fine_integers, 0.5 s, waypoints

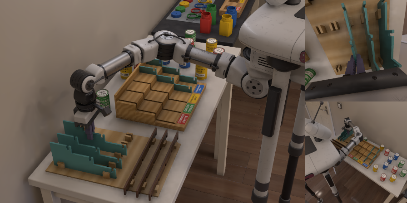R 650 439 85, 0 0 -100, -33 94 0, 5. Base. Camera -276 1234 1056, 51 -64 -57, -79 -61 -3
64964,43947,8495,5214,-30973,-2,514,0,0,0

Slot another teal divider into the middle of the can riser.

64918,38918,18433,5222,-30977,11,15,-18,-26,-1
